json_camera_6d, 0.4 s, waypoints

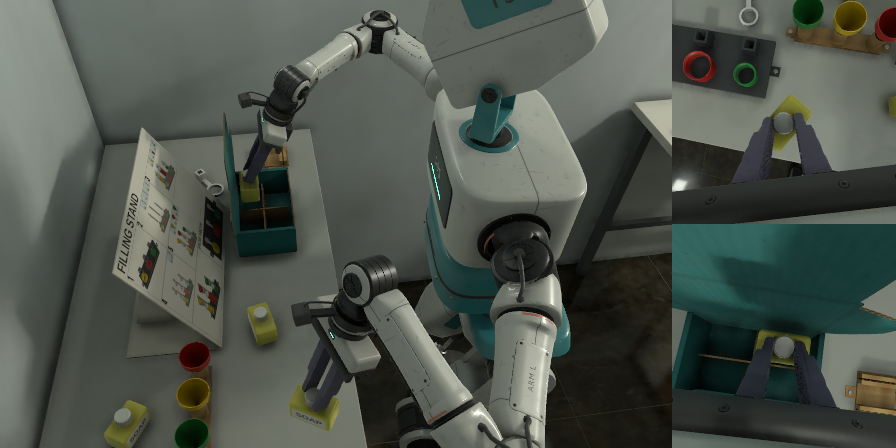R -206 -123 1403, -43 68 59, -15 -70 69, 28. L -33 275 952, -31 77 56, -45 -64 63, 27. Base. Camera 1041, 0 -70 -71
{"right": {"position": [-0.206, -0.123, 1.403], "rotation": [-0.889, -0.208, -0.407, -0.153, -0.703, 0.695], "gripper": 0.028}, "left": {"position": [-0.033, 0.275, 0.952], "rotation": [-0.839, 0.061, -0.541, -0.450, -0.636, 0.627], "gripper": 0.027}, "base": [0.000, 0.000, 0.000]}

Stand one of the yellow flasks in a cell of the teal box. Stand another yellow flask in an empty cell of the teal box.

{"right": {"position": [-0.206, -0.088, 1.438], "rotation": [-0.889, -0.209, -0.408, -0.154, -0.703, 0.694], "gripper": 0.022}, "left": {"position": [-0.032, 0.275, 0.951], "rotation": [-0.838, 0.060, -0.542, -0.450, -0.636, 0.627], "gripper": 0.022}, "base": [0.000, 0.000, 0.000]}
